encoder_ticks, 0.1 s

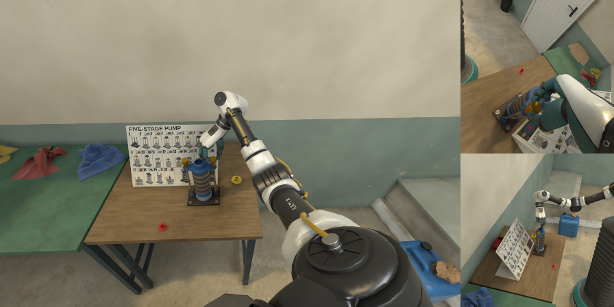R joints 44 33 71 66 -110 -70, 519 -385 246, 0 0 -100, 26 97 0, 19, tips 16 29 124, 23 64 125, 6 64 125, -10 43 56, -22 42 51. Torso joints 444. Base. Head -42 41. Camera 55 -63 756, 57 -50 -65, -67 -75 0
2554,2428,2856,2797,796,1248,19,16,29,124,23,64,125,6,64,125,-10,43,56,-22,42,51,444,0,0,2048,1574,2510

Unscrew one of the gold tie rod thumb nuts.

2529,2438,2894,2805,830,1311,6,16,28,124,23,65,125,6,65,125,-11,43,56,-22,42,50,444,0,0,2048,1574,2510
